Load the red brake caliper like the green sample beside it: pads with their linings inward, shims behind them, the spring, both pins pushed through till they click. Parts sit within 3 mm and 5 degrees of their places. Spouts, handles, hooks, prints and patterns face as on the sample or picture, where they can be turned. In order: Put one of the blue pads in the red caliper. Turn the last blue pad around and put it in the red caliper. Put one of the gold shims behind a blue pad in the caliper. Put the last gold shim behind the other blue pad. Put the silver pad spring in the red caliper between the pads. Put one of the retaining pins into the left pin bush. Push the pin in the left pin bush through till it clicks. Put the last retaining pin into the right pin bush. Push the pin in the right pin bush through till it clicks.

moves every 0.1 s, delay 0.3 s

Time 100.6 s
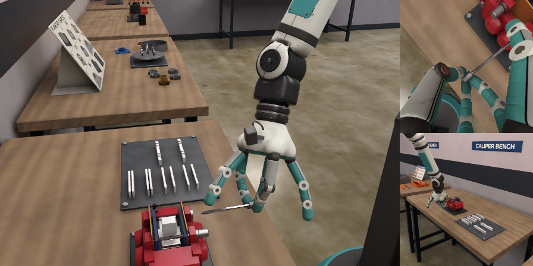C527 R520603382480588457483540590008t500487646i589471645m506510646r493509646l411471645e585462431

R494499499500500502500
R493499499500500501500
R494499499
R494499499m493485490
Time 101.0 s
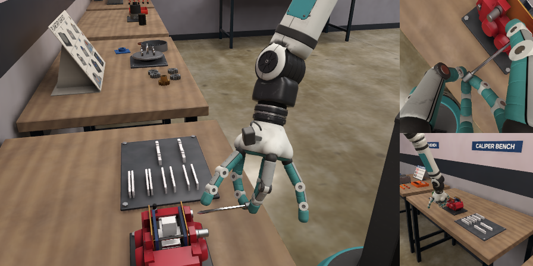C527 R517603382477587456482540590008t500487646i589471645m506510646r493509646l411471645e584463431

R495499499
hold
R500499501
hold
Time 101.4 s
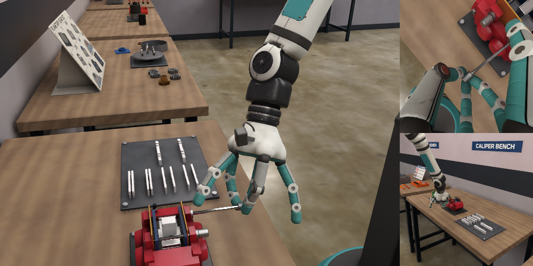C527 R515603381477587456482540590008t500487646i589471645m506510646r493509646l411471645e584464431

hold
R496499499
R491499498
R487499498
R486499498
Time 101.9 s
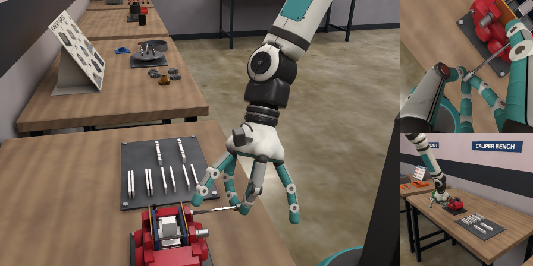C527 R514603381477587456481540590008t500487646i589471645m506510646r493509646l411471645e583465431

R487499499
R489498499
R491499499
R491498499t501523484m493483488r509484488
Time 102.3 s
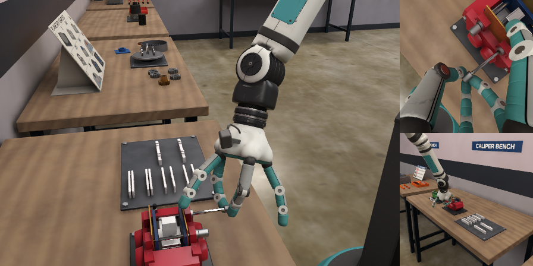C527 R508603380477587456482540590008t500487646i589471645m506510646r493509646l411471645e582469431

R494499499t501525482m491481486r510482486
R496498500t501527480m490479485r512480484
Rt501527480m491480486r512481485
hold
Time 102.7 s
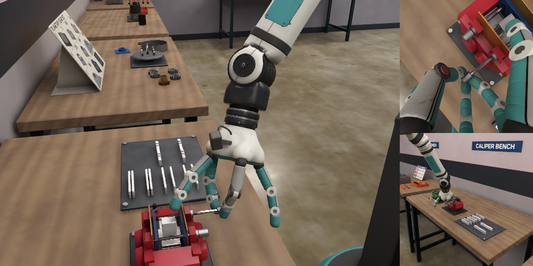C527 R505603380478587456481540590007t500487646i589471645m505510645r493508646l411471645e581471431

Rt500521486m493485490r509486490
R500498501t500507496m498495497r503495497
R501498501t500499500m501500500r500501500
R501498501
R502498501t500500499m500500499r500500499
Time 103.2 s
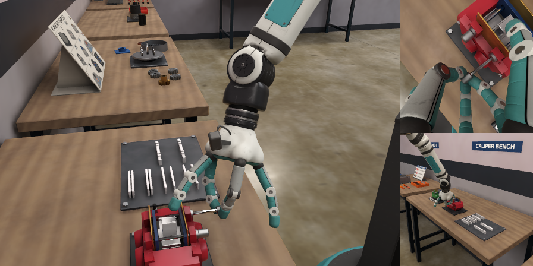C527 R505603380477587456481540590008t500487646i589471645m505510645r492508646l411471645e581471431

R505498502t500500499m500500499r500500499
R509498502t500498500i503499499m502502500r498503500l497499499
R514498502t500498500m502503500
R516498502i502499499
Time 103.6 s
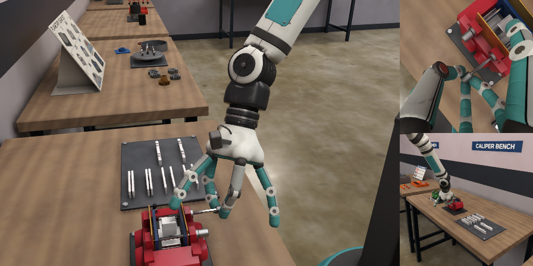C527 R506603380477587456481540590012t500484646i589471645m506511645r491509646l411471645e581470431

R515498500m501501500r499501500
R511498498i510496494m501501501r499502500l489497494
R506499498i514495491m502501501l485495491
Ri514495490m502501501r500502500l486495490
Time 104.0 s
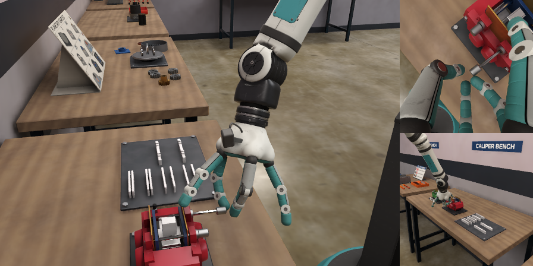C527 R511602380477587456482540590017t500482646i592470644m508514645r490512646l408470644e583466430

Rt500499500i511496491r500502501l490496492
Rt500501501i509497493m500500501r501500501l492497493
Rt500504501m498497501r503497501
Rt500505500m498496500r503496500
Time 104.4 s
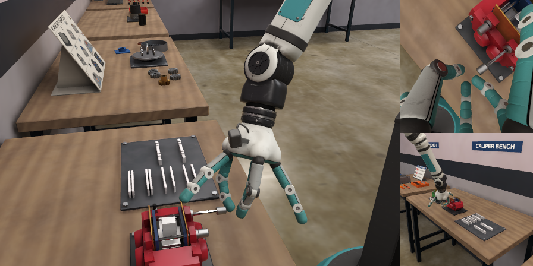C527 R512602379477587456481540590019t500482646i607465634m510515646r489514646l393465634e583466430

Rt500506500m497495500r504495500
Rt500506500m497495500r504495500
Rt500506500m497496500r504495500
Rt500506499m496495499r505494501
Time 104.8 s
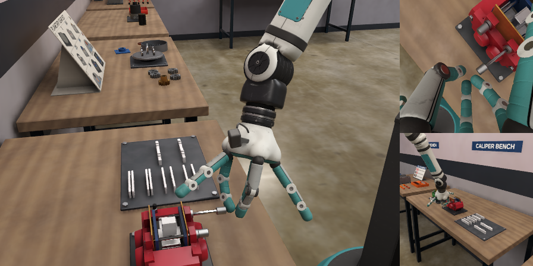C527 R512602380477587456481540590011t500487647i613463629m508511647r492511647l388463630e583466430

Rt500505499m495494501r505494501
Rt500502499
R498499500t500509495i499501501m493493493r509490494l502501502
R494499499t500518488i496502504m488486486r515482487l505502504
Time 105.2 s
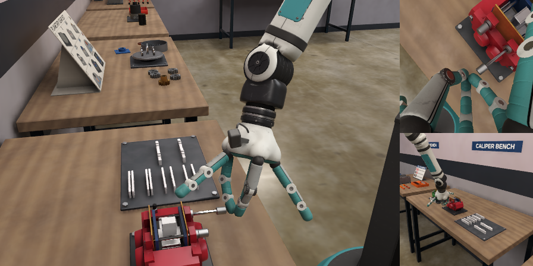C527 R512602380477587456481540590001t500494647i613463629m507507649r494507651l388463629e583466430

R492500499t500513492i494502505m491491490r512487491l506502505
R491500499t500505497i494502505m495496496r507493496l506502505
R487499498t500502499i494502505m498499498r506496497l506502505
R484499497i494502505l506502505
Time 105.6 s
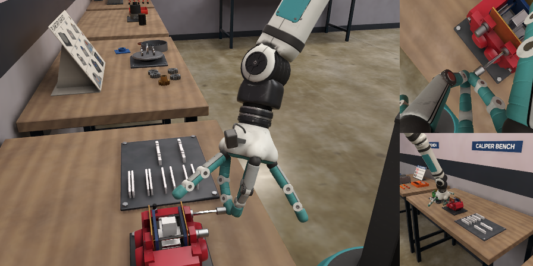C527 R511603379477587456482540590000t500496646i610465632m505505647r494504650l392465633e583467430

R482499497t500503498r508496496l505502504
R482499497t500503498i499500500m506498501l502501501
R480499496t500513492i503499497m503492497r519490491l499500499
R483500497t500523483i501499499m497484489r524482483l500500499
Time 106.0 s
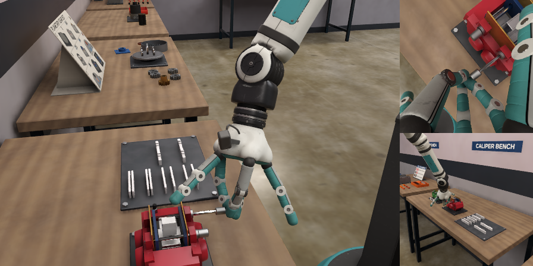C527 R508603379478587456482540590002t500494647i603467638m495506643r486501651l398467639e582470430

R484500497t500527478i495502503m494481485r528478478l504501503
R486499497m494481486r527482480l507502504
R487499498t500525480i494502504l507502504
R488499499i493502504m495480487r526486483
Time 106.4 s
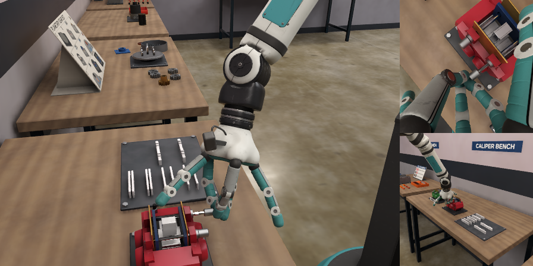C527 R502603378478587456482540590000t500497645i602467638m495506642r489494647l400468639e580473430

R490499500i493502504l505502503
R490499500t500524481l505501502
Ri496501502m496480487l504501502
Ri497501501
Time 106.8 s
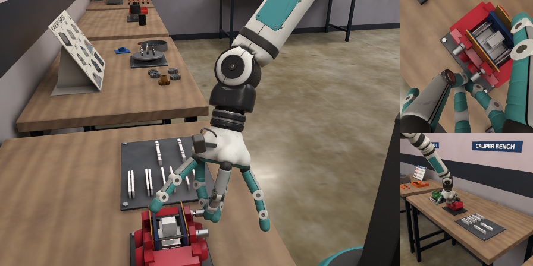C527 R499603376478587456482540590000t500498644i595469642m494506642r490492646l406470643e579475430

hold
hold
R493498501
R492498501
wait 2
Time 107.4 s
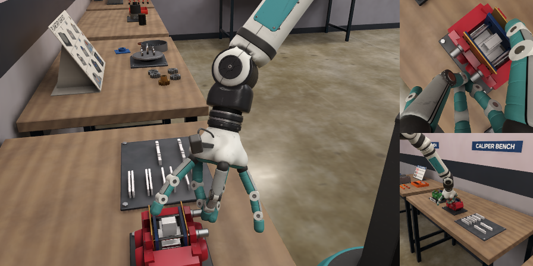C527 R498603376478587456481540590001t500497645i589471645m493506642r490491646l411471645e579477430

R498499502
R504498503
R511496505
R517491506t500524481m495482487r523487484
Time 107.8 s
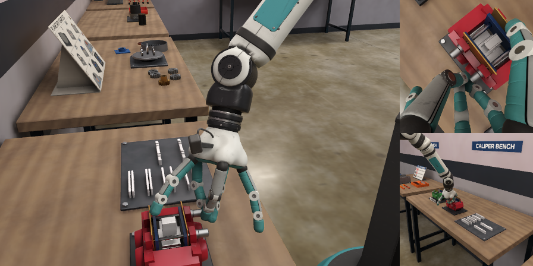C527 R498603376478587456482540590001t500497645i589471645m493506642r490491646l411471645e579476430

R517481504502500501500t500514488i506498497m500488492r518493490l494498497
R514472502505500501500t500494499i516495491m510502501r505509499l485495491
R510467500509500501500t500484502i518494489m516511504r494525503l482494489
R506467500511500502500t500481503i515495489m516512504r497522500l484495489
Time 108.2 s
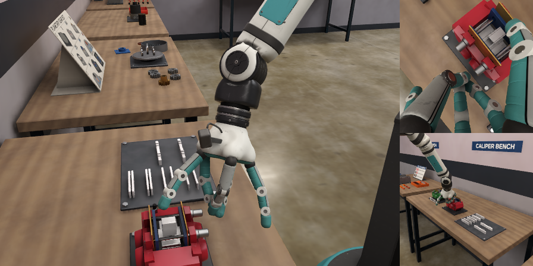C527 R503599378476587457482539590001t500498645i590471644m492505642r490491645l410470645e582469430

R503474500510500502500t500483504i510497492m514510504r498523501l489497491
R502483501507500501500r498512500
R501492501i503499497l497499497
Rl497499497
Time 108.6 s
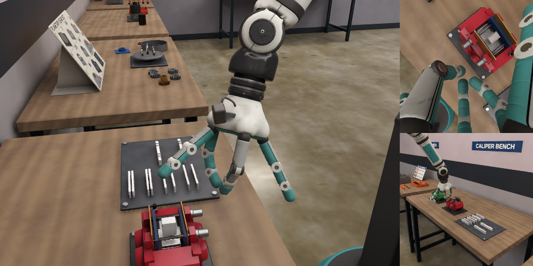C527 R505587378474591468480528594018t500481646i608465633m507515645r488509646l391464633e587460429

Rm501500500
hold
hold
hold
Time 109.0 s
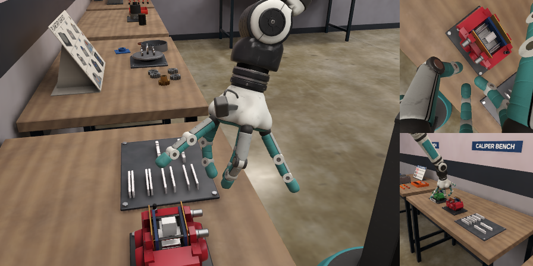C527 R505585378474592472480524595029t500477647i612464629m513519647r486518646l389464631e589457428

hold
hold
hold
hold
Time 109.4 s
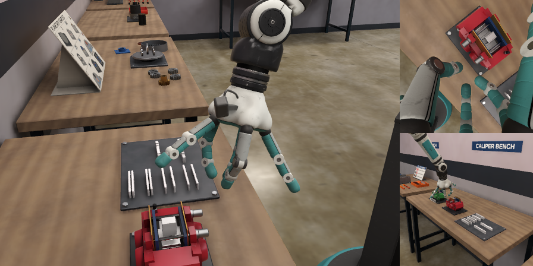C527 R505585378474592472480524595029t500477647i613464629m513518646r486518646l389464631e589457428

hold
hold
hold
hold
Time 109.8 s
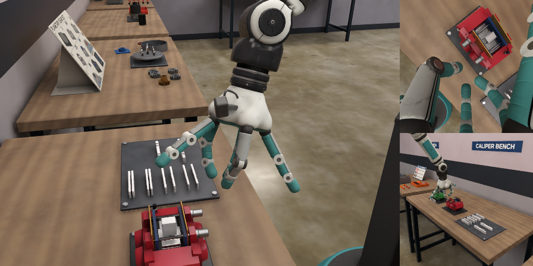C527 R505585378474592472481524595029t500477647i613464629m513518646r486518646l389464631e589457428

done
